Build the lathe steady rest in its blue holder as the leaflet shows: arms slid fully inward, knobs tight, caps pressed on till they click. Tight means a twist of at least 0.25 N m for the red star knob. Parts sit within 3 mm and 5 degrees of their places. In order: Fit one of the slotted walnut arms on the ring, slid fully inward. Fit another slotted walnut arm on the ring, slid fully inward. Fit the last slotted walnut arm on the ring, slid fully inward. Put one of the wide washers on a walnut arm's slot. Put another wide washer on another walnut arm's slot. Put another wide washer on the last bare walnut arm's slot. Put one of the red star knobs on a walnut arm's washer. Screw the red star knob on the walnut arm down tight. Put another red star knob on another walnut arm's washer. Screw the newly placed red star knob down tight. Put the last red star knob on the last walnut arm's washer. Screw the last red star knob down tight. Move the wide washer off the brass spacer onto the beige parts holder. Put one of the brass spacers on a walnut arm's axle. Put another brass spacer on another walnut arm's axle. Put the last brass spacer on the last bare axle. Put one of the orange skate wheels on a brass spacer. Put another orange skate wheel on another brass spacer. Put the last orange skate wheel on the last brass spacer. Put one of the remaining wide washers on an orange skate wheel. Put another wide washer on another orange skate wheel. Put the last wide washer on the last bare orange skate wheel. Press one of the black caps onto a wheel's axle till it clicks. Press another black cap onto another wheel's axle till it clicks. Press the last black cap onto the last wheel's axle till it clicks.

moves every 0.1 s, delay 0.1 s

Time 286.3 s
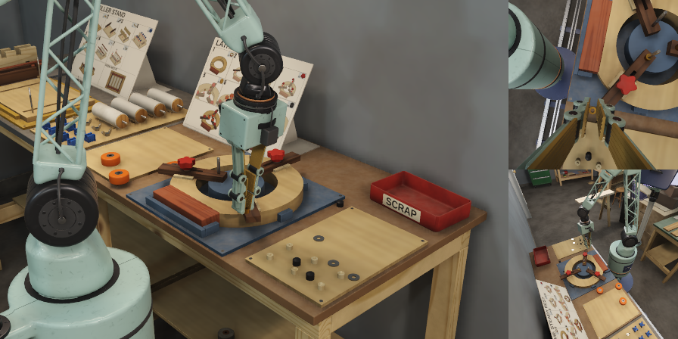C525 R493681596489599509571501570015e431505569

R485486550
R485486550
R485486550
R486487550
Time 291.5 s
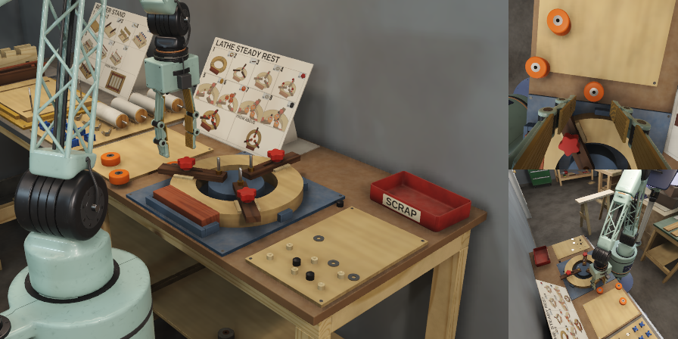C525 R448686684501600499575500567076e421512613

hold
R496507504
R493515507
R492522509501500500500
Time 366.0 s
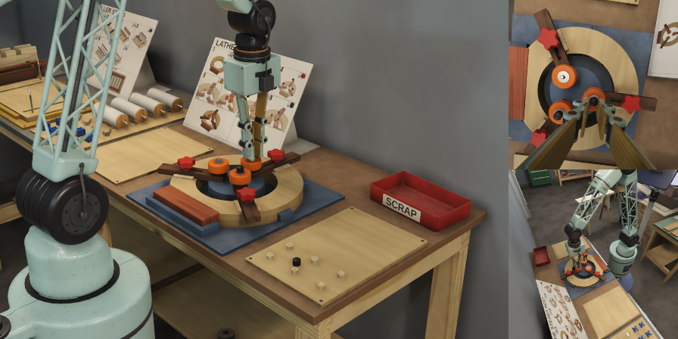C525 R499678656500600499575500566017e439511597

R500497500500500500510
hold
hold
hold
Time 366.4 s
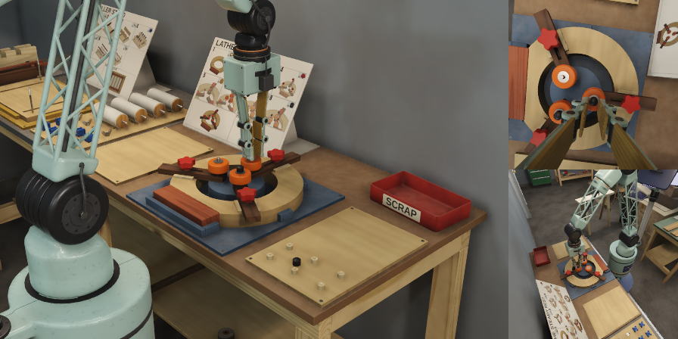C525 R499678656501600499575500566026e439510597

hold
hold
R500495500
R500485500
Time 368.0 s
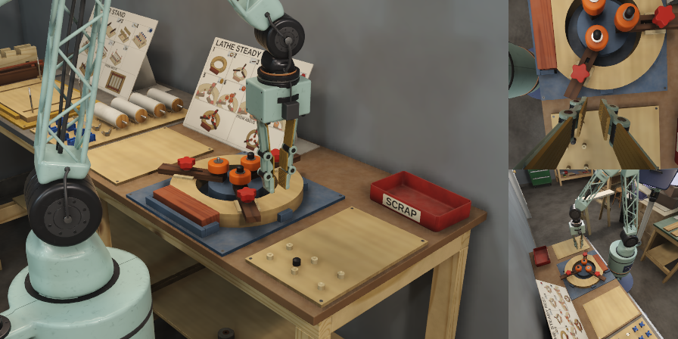C525 R513676603499600503588499548027e436506574

R514512447496506499500
R513512445496505499500
R513513447496505499500
R512512449496506499500
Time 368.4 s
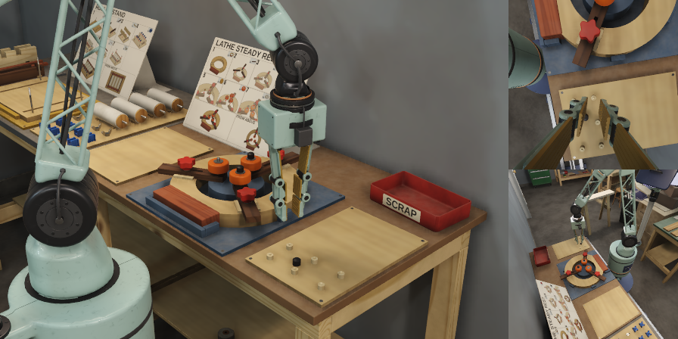C525 R520682577500600503592499540027e444508566

R511510458496505499500
R508507469496503499500
R504505482
R501502492497501500500
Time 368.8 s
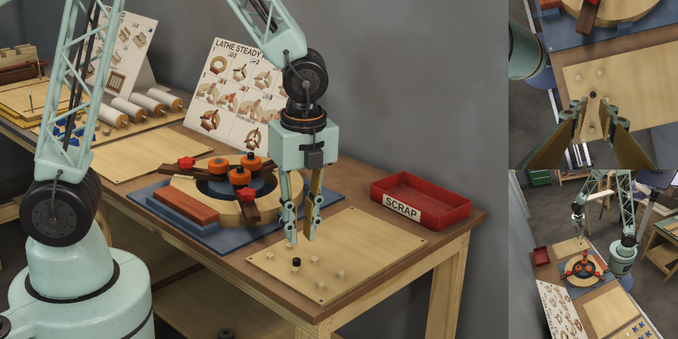C525 R524685564500600502594499535027e448509562

hold
hold
hold
R499508504
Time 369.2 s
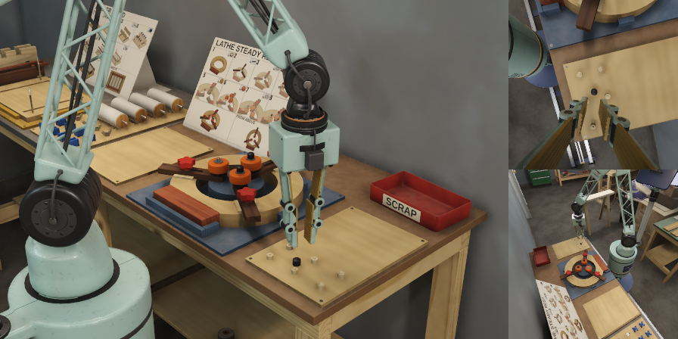C525 R524685563500600500594500535027e449509562

R497515508
R497522510
R496524509
R498523506
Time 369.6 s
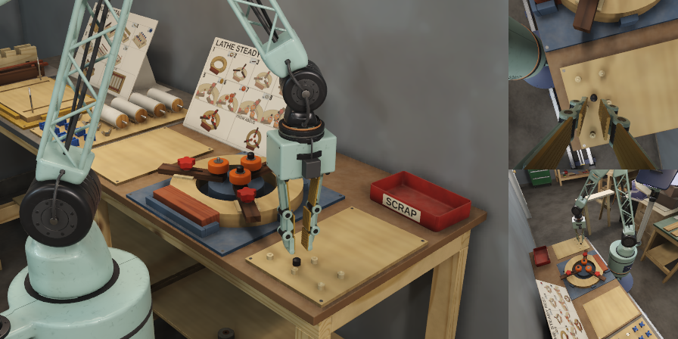C525 R523692566500600499594500535027e454510563

R499517502
R500513501
R500510500
R500506500
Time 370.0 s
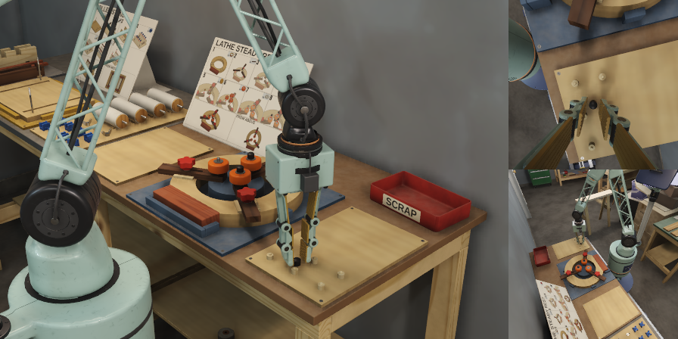C525 R522700567500600500594500535027e463514565

hold
hold
R500499500500500500482
hold
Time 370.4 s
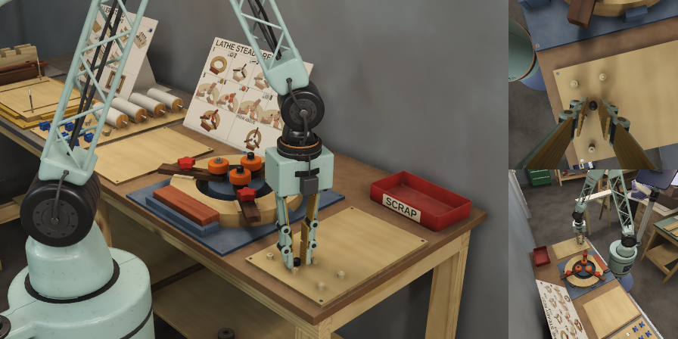C525 R522700567500600500594500535025e463514564

hold
hold
R500499500
R500490500
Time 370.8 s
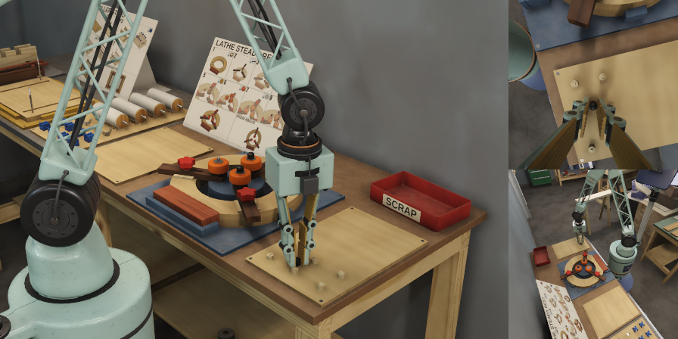C525 R522700567500600500594500535017e463514564

R500479500
R500475500
R500479500
R500488500
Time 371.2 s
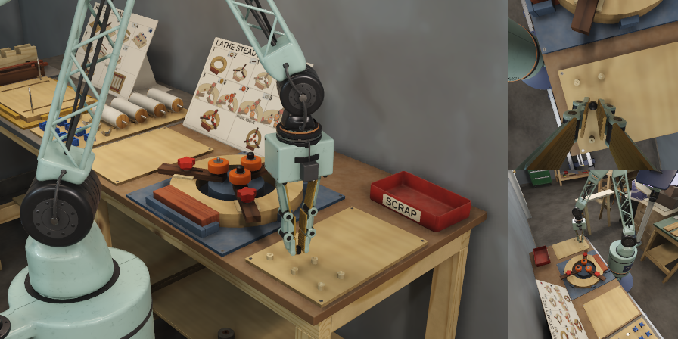C525 R522692567501600500594500535017e455511564

hold
hold
hold
R495497509
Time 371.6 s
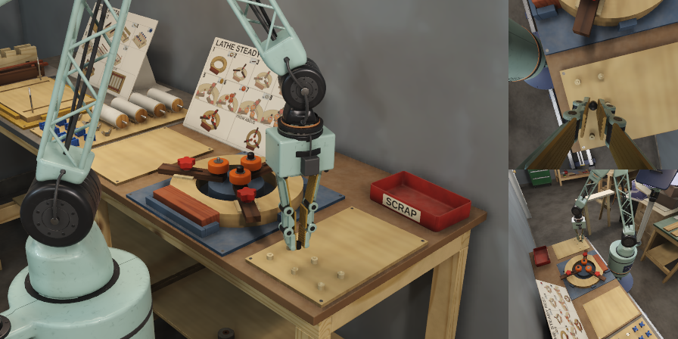C525 R522690567500600500594500535017e453510564

R490494520
R483490532
R479488541
R476486547
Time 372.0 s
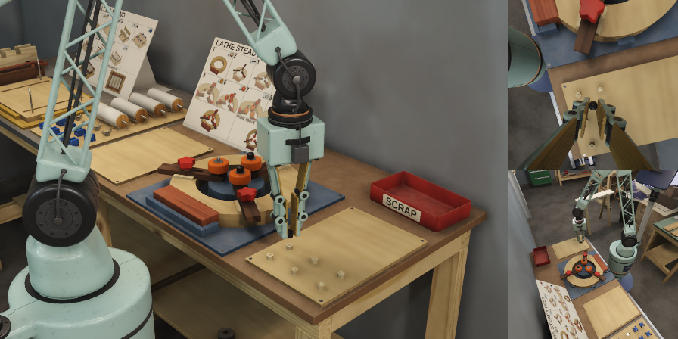C525 R517687578501600498594500534017e447509567

R475486548
R474486548
R474486548
R474486548
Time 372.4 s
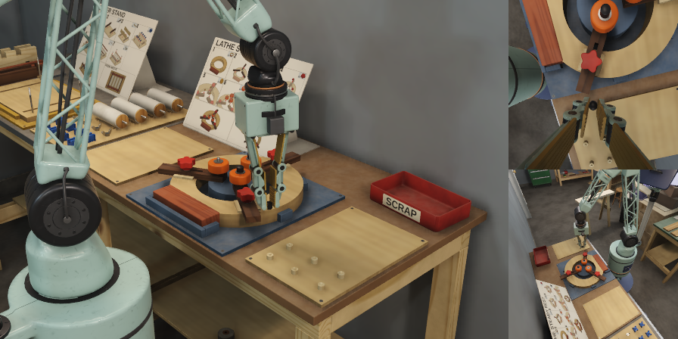C525 R505680601502600497594499534017e432505574

R475486549
R475486549
R474486549
R474486548
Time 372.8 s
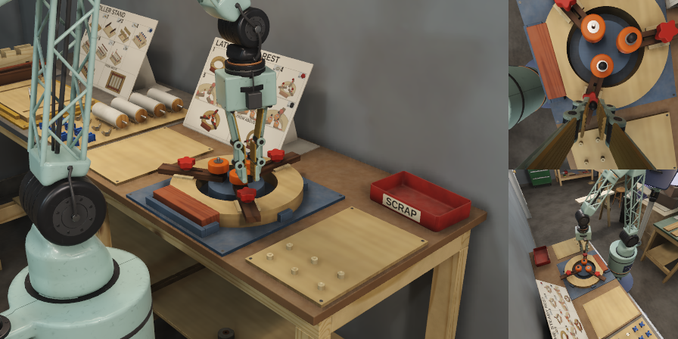C525 R495674620502600497594499535017e426505576

R475486548
R475487549
R475489548
R477501544
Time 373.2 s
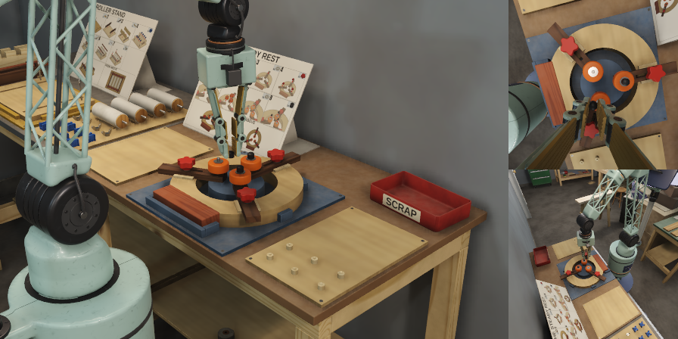C525 R483668643502600497594499534017e421504581

R480513537
R489520523
R496519508
R500512501503500501500
